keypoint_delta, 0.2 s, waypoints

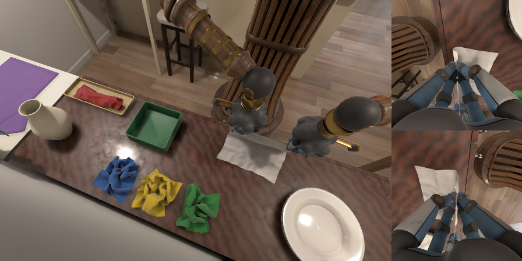R 194 634 347, 11 99 9, 90 -13 42, 2, tips 0 -11 181, 12 2 185, 0 11 184, -12 -2 185. L 380 635 273, -1 99 14, 35 13 -93, 0, tips 0 10 182, 12 -1 184, 0 -9 183, -11 2 184. Base. Camera 745, 2 88 47, 100 -2 0

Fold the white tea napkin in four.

R489509485509498514501498510t500509495i484498493m500485493r515502493 L488508483505499513505497513t500486492i478501489m500520490r522498489 B500500500
